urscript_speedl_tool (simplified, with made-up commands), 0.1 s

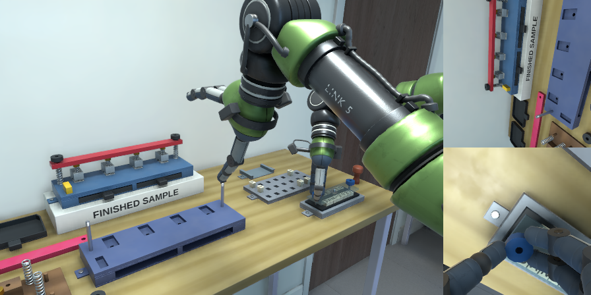R 257 416 822, 1 100 0, 25 0 97, 14, tips 0 -17 145, 12 15 145, -12 15 146. L -15 181 570, -48 55 68, 31 83 -45, 126, tips 0 75 145, 12 -74 147, -12 -74 147. Base. Camera 471, 1 34 94, 100 -2 0

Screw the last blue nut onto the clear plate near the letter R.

right: speedl(in_tool([-0.005, 0.002, 0.000, 0.02, -0.01, 2.08]), a=5)
right: rq_move(255)
right: set_thumb([0.000, 0.000, 0.000])
right: set_index([0.000, 0.000, 0.000])
right: set_middle([0.000, 0.000, 0.000])
left: speedl(in_tool([0.000, 0.000, 0.000, 0.00, 0.00, 0.00]), a=5)
left: rq_move(0)
left: set_thumb([0.000, 0.000, 0.000])
left: set_index([0.000, 0.000, 0.000])
left: set_middle([0.000, 0.000, 0.000])
set_base([0.000, 0.000, 0.00])
